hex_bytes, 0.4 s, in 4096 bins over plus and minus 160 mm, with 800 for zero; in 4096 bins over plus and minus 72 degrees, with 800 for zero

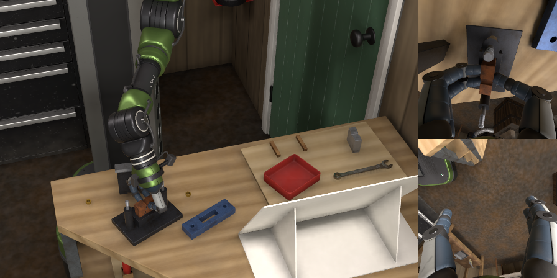R -561 1101 1055, 0 100 0, -8 0 -100, 126, tips 0 -75 146, 12 74 147, -12 74 147. L -150 1231 1110, -6 100 8, 62 10 -78, 14, tips 0 15 128, 12 -15 130, -12 -16 130. Base. Camera 1285, 0 67 74, 100 0 0

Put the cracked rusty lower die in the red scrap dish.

8008008008008008000008008008008008008008008008008037EA713800800800FFF800800800800800800800800800800800800
